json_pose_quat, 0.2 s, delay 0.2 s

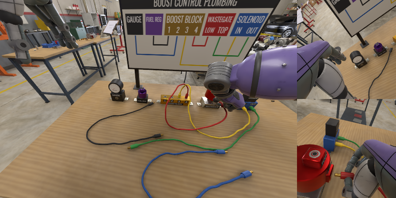R 565 -291 915, 37 -5 -93, -15 -99 0, 2, tips 13 34 106, 19 56 108, 7 46 62, -10 43 55. L 405 233 1180, 0 0 -100, -100 0 0, 96, tips 15 12 123, 21 -106 124, 4 -106 125, -13 -107 122. Base. Camera 197 9 1228, 77 8 -63, 10 -100 0
{"right": {"position": [0.565, -0.291, 0.915], "rotation": [0.012, 0.978, -0.074, 0.193], "gripper": 0.002, "thumb": [0.013, 0.034, 0.106], "index": [0.019, 0.056, 0.108], "middle": [0.007, 0.046, 0.062], "ring": [-0.010, 0.043, 0.055]}, "left": {"position": [0.405, 0.233, 1.180], "rotation": [0.000, -0.707, 0.707, 0.000], "gripper": 0.096, "thumb": [0.015, 0.012, 0.123], "index": [0.021, -0.106, 0.124], "middle": [0.004, -0.106, 0.125], "ring": [-0.013, -0.107, 0.122]}, "base": [0.000, 0.000, 0.000]}

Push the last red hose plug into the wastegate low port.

{"right": {"position": [0.567, -0.292, 0.916], "rotation": [0.014, 0.978, -0.080, 0.193], "gripper": 0.000, "thumb": [0.015, 0.044, 0.101], "index": [0.022, 0.044, 0.100], "ring": [-0.010, 0.044, 0.055]}}
